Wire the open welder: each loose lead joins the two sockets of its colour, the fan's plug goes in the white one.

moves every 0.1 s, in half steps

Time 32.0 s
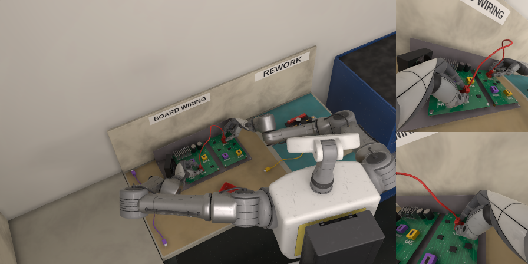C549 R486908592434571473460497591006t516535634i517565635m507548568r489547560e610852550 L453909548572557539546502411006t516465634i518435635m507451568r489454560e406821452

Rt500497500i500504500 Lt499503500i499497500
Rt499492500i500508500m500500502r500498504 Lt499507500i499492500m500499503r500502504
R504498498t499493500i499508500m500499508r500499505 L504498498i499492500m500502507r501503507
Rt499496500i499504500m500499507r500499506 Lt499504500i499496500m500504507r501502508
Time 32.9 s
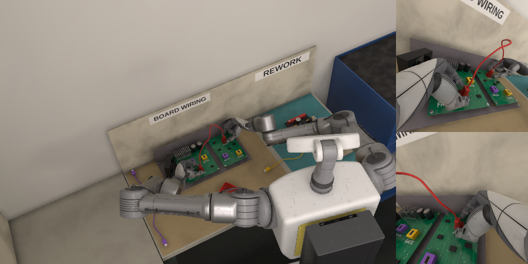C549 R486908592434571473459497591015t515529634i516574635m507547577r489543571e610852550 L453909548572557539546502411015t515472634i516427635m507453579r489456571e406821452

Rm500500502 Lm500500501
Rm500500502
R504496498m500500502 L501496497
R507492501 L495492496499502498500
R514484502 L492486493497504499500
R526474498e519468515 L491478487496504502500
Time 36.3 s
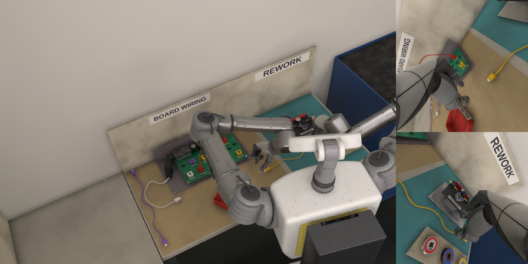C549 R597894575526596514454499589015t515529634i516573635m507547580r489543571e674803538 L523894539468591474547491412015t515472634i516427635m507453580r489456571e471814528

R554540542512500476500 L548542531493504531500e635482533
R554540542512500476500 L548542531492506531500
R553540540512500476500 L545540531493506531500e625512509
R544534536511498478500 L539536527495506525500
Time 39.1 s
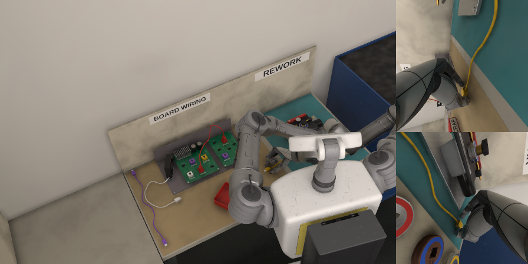C549 R618915592551582526454500589015t515529634i516573635m507547580r489543571e670816541 L534915549435570472539500408015t515472634i516427635m507453580r489456571e512823531

Li500501500
Rt501504500i500496500 Lt500496500i500505500
hold
Li500505500
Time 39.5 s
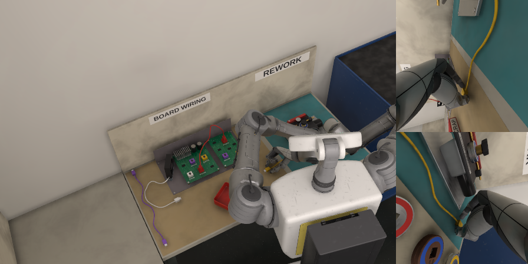C549 R618915592551582526454500589010t516532634i516570635m507547580r489543571e670816541 L535915549435570472539500408010t515469634i516431635m507453580r489456571e512823531

Rt500503500i500496500 Lt501497500i501505500
Li501505500
Rt500503500i500496500 Lt501497500i501505500
Rt500503500i500496500 Lt500497500i500505500
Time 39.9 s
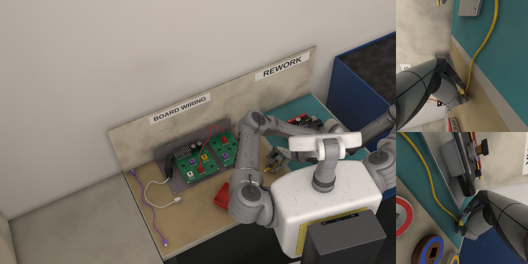C549 R618915592551582526454500589005t516535634i517567635m507547580r489543571e670816541 L535915549435570472539500408005t516466634i517436636m507453580r489456571e512823531

Ri500496500 Lt500499501i500501500
Rt500499500i500499500 Lt501490497i502512496m500500499r500500499
R498498496500502500500t501513496i502487495m500500499r500500499 Lt502480493i504521491m500500496r500500497
Rt503527489i505474488m500500496r500500497 Lt501483494i503517493
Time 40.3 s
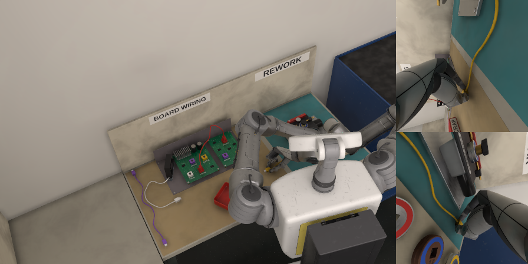C549 R618915591552582526455500589003t516536634i517564635m507547579r489543570e670816541 L535915549435570472539500408003t516464634i518438635m507453577r489456569e512823531

Rt504537482i507466481 Lt502482494i503518493m500500496r500500497
R499498498t504536483i507467483m500500497r500500497 Lt502479493i503522491m500500497r500500497
Rt504535483i507467482m500500497r500500497 Lt501483494i502518493m500500497r500500497
Rt504535483m500500497r500500497 Lt502483494m500500497r500500497
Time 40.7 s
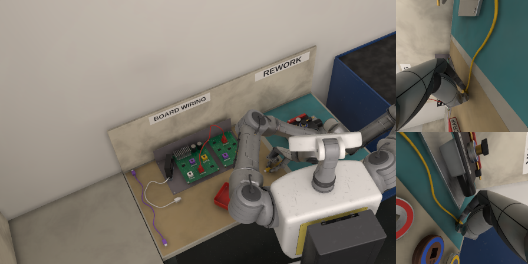C549 R618915591552582526455500589001t517538633i517563634m507547575r489543566e670816541 L535915549435570472539500408003t516465634i517438635m507453573r489456566e512823531

Rt504535483m500500497r500500497 Lt501482494m500500497r500499497
Rt504535483m500500497r500501497 Lt501482494m500500497r500499497
R499492498t504535483m500500497r500501497 L498492496t501482494m500500497r500499497
R499482498501500502500t504535483m500500497 L498484496501500497500t501482494m500499497
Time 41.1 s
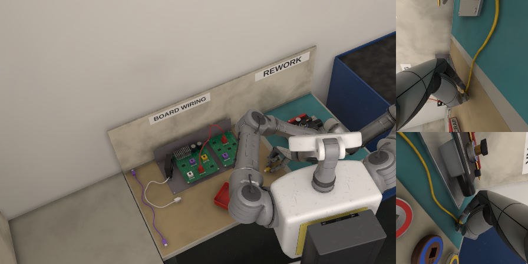C549 R618914591551582526455500589001t517538633i517563634m507548571r489544562e670816541 L535914548435571472539500408003t516465634i517438635m507453570r489455562e512822531

R496466497498500505500t504535483m500500497r500501498 L496466497503500494500t501482494r500499498
R494448497496500509500t504535483m500501497 L493448499504500491500t501482494
R488426495494500514500t504535483r500501499e524444481 L489428501507498487500t501482494r499498499
R483410493492500520500t504535483r499502499e526434475 L487410500509498482500t502480493i504520492
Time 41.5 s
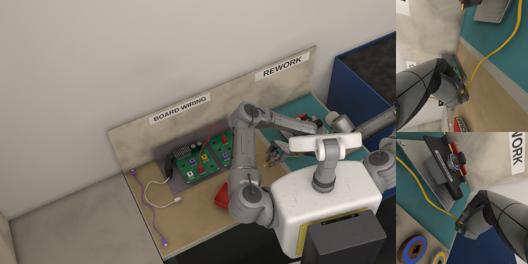C549 R616902591544587523455499589002t517538633i517563634m507548568r489545561e675808538 L534902549441577476540501408003t516465634i517438635m507452568r489454560e506813533

R477400491489500522500t504535483e529430469 L483398502510500477500t502476491i504523490e438406498
R475392491488500524500t504535483e529430465 L481392503512500476500t503473490i505527488e438394489
R475390491487500527500t504535483e527434461 L480390501512498476500t503470488i503530485e433402481
R476390492487500527500t504535483e524438460 L481390503512498476500t504466485i503533482e425414474
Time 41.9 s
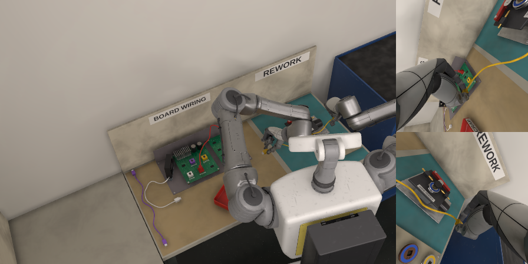C549 R610879589526595515455499589002t517538633i517563634m507549568r488547560e682792530 L531879550457589484540502408003t516465634i517439635m507452568r488453560e491791531

R474392493489502526500t504535483e520444460 L479392504511498474500t505462482i507536480e423422468
R471396492488502524500t504535483 L477396503511498474500t505462482e419428461
R464404492488500524500t504535483 L468406503510498477500t505463482e417444458
R453418488488500524500t504535483 L457420504511500478500t505463482
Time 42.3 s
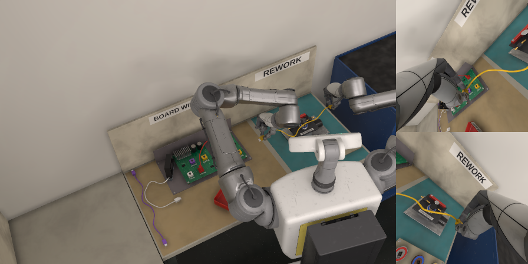C549 R603858587507600506456498590002t517538633i517563634m507549568r488547560e685781521 L525858552475596492541503409002t516464634i517439635m507452568r488453560e473775522

R434444487489500522500t504535483 L438442507511500478500t505463482
R418466486491500521500t504535483 L419464509509498479500t505464482
R405482486491502518500t504535483 L404482510508498480500t505464482e379520432
R399490483491502518500t504535483 L396490512509500482500t504464482
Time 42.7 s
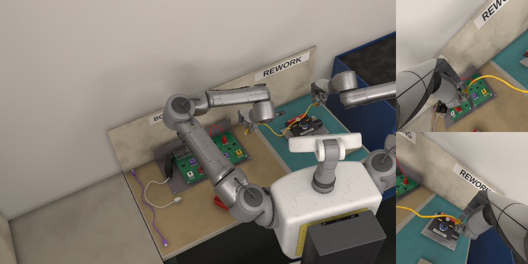C549 R584851584492600498457498590002t517538633i517563634m507549568r488547560e680778526 L508851555491600498542503409002t516464633i517438636m507452568r488453560e448773509

R396494482492500520500t504535483e450508551 L395494510510500481500t504464483i507537479
R397496479492500520500t504535483e444508552 L396494509510500481500t504464483
R398494481492500520500t504535483e441512551 L396494509510498481500t504464483
R398496481491500521500t504535483e440520549 L396494509509498482500t504464483
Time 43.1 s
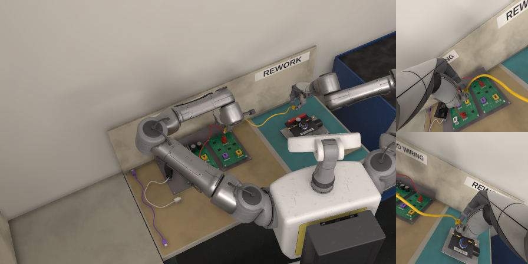C549 R560850581478597492457498590002t517538633i517563634m507549568r488547560e668779537 L485850558505600506543503410002t516464634i518438636m507452568r488453560e425777487

R396496482491500521500t504535483e439524548 L397494511509500482500t504464483
R397496484492500520500t504535483e436528547 L397492511510500481500t504467485i506534482m500499499
R399496483492500520500t504535483e437532544 L397492511510500481500t504466484i506535481
R399496483492500520500t504535483e434536541 L397494511510498481500t504469486i506532483
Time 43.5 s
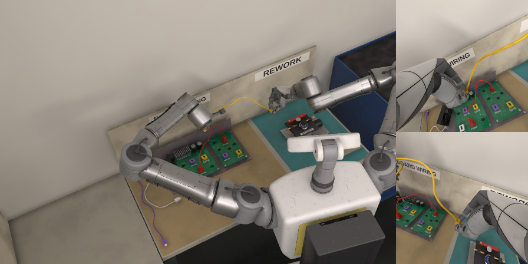C549 R536850577464592485457498590002t517538633i517563634m507549568r488547560e654784547 L463849561519597512543503410003t516464634i518438636m507451567r488453560e413781466

R403502483492502520500t504535483e434544539 L404500510510498481500t504465484i507535481
R408508485493502522500t504535483e439554534 L414508509510500481500t504464483i507537479
R426526487491500523500t504535483 L438526507510500481500t505464483
R443548489491500521500t504535483 L465546507510498481500t505464483
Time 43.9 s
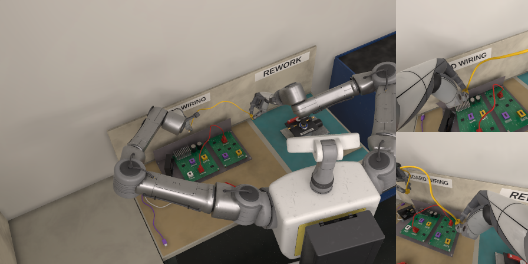C549 R516854574451585479458498591002t517538633i517563634m507549568r488547560e641795555 L447853563533592519544503410003t516464634i518438636m507451567r488453560e409786453

R461570495492502520500t504535483 L497568506510498481500t504464483
R474586498493502522500t504535483 L517584502510500481500t503470487i505531484
R480596497493500522500t504535483e493634495 L527592500510500481500t503471488
R480598497492500520500t504535483e494632485 L529594499510498481500t504467485i506534482
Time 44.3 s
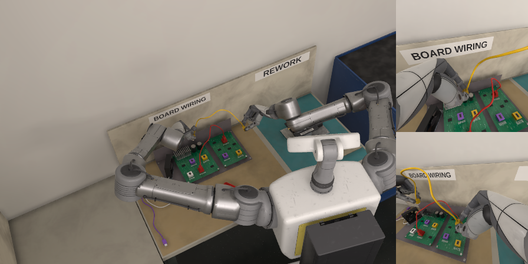C549 R509872573439575474459498591002t517538633i517563634m507549568r488547560e638821556 L450872565546585526544503410003t516464634i519438636m507451567r488453560e407794454

R480598497491502521500t504535483e492634475 L529594499509498482500t504464483i506537479
R480596497492502520500t504535483 L527592500509500482500t505464483
R484590495492500520500t504535483 L525586500509500482500t505464483
R487582498493500517500t504535483 L520578499508500485500t504467485i506534482
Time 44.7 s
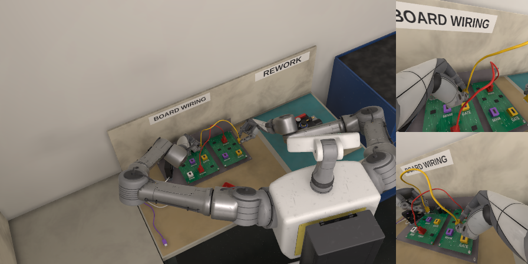C549 R503892572430564469459498591002t517538633i517563634m507549568r488547560e636848549 L456891565557576531545502411003t516464634i518439636m507451567r488453560e407809459

R495566498496502513500t504535483 L512562498508498489500t505464483i507537479
R498548496497502511500t504535483 L508544498506498490500t505462482i508539478
R501530497497500508500t504535483 L504526498t505462482
R503514501t504535483 L504512500502500499500t503469487i506533484
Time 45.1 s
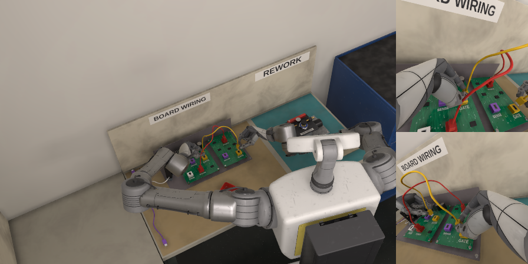C549 R502901572425558468459498591002t517538633i517563634m507549568r488547560e635862542 L457900566562571533545503411002t516463634i517438636m507451567r488453560e407820459

R504506498499502503500t504535483 L502504499502500499500t503477492i505526489m500500499r500500499
Rt504535483 L502500499t502482494i504521492
Rt504535483i507467483 Lt502481494
Rt504535483 Lt502480494m500500501
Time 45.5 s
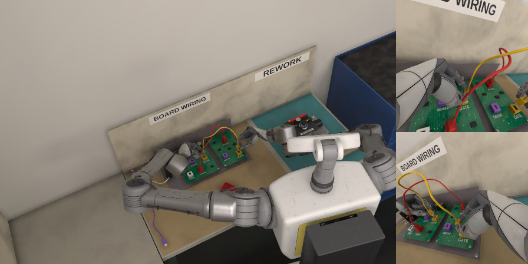C549 R502902572425558469460498592002t517538633i517563635m507549568r488547560e635864541 L457901566562571534545503411004t516465634i521439636m507451566r488453559e407821459

Rt504535483 Lt502480494r500500501
Rt504535483 Lt502480494
R504498500t504535483 L505498497t502480494
R505498502t504535483 L509498495t502480494
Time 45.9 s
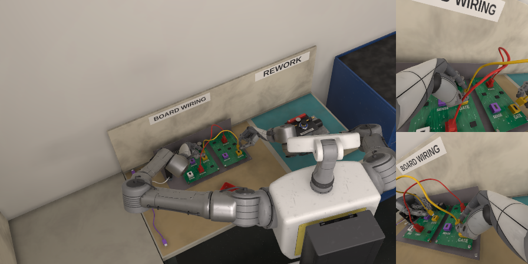C549 R502902572425558469460498592002t517538633i517563635m507549568r488547560e635864541 L457901566562571534545503411004t516465635i522439636m507451567r488453560e407821459

Rt504535483 Lt502480494
Rt504535483i507466482 Lt502480493
Rt504535483 Lt502480493
Rt504535483 Lt502480493
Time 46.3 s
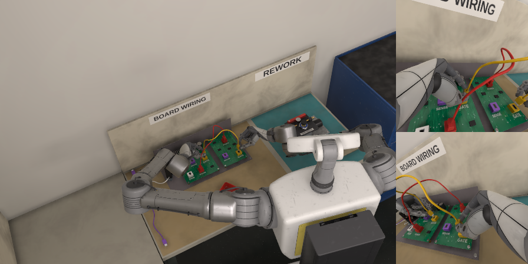C549 R502902573425558469460498592002t517538633i517563635m507549568r488547560e635864541 L457901565562571534545503411003t516465635i522439636m507451567r488453560e407822459

Rt504535483 Lt502480493
Rt504535483 Lt502480493
R503498496t504535483 Lt502480493
R503502496500498500500t504535483 L503502501498500501500t502480493
R503506496t504535483 L503504501496500502500t502480493
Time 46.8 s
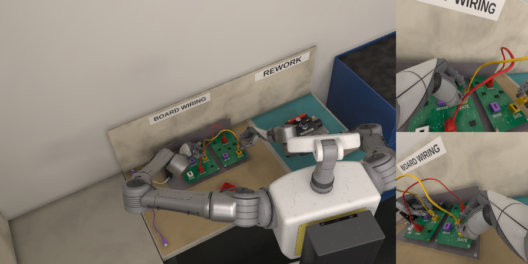C549 R503902572425558468459498591002t517538633i517563635m507549568r488547560e635864541 L457901566562571533545502411003t516465635i522439636m507451567r488453560e407822459

R503508496t504535483 L503506501495500503500t502480493
R503506494497500499500t504535483 L503506501t502480493
R503502496t504535483 L504502500498500501500t502480493
Rt504535483 Lt502480493
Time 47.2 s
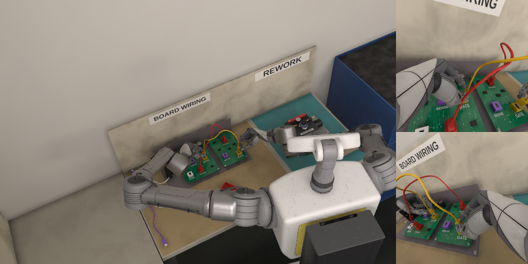C549 R503904572425557467459499591002t517538633i517563635m507549568r488547560e635864541 L457903566561573531545500411003t516465635i522439636m507451567r488453560e408820462

Rt504535483 Lt502480493
Rt504535483 Lt502480493
R504498498t504535483 Lt502480493
R504500498t504535483 L503498496t502480493
R504502498t504535483 L503500496t502480493
R502504499t504535483 L503504496t502480493
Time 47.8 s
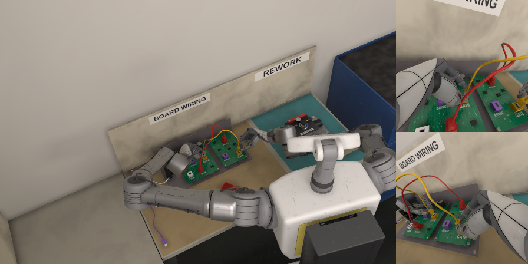C549 R503904572425558467459499591002t517538633i517563635m507549568r488547560e635864541 L457903566561573531545500411003t516465635i522439636m507451567r488453560e408820462

R502508499t504535483 L504508498t502480493
R502510499t504535483 L504510498t502480493
R504514498t504535483 L504512498t502480494
R501516497t504535483 L504514498t503477492i500523490
